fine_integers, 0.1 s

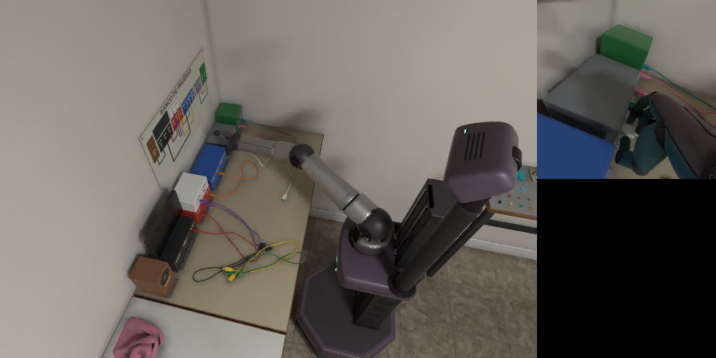R 740 -433 33, 35 -3 -93, -2 -100 3, 11, tips 16 29 106, 17 66 108, 6 43 69, -10 41 60, -22 39 55. Base. Camera 281 649 1220, 15 -61 -78, -97 -23 0
73952,-43350,3336,30593,-197,5601,1109,1605,2856,10570,1725,6644,10817,631,4286,6881,-1006,4100,6037,-2150,3924,5453,0,0,0

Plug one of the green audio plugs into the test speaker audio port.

71396,-43388,6015,30589,-200,5599,1192,1687,2807,10667,1718,6617,10775,631,4323,7358,-1018,4105,6185,-2179,3987,5651,0,0,0
